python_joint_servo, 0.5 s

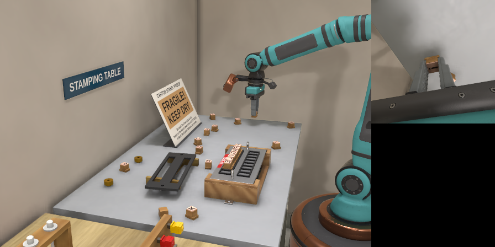R joints 37 -11 123 0 67 -8, 430 -273 58, 0 0 -100, 48 88 0, 20. Camera 715 1428 527, 1 -96 -29, -100 -1 -1
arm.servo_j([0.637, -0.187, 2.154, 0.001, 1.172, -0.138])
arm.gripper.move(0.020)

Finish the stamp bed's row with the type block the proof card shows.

arm.servo_j([0.292, -0.262, 2.116, 0.004, 1.287, 0.512])
arm.gripper.move(0.014)
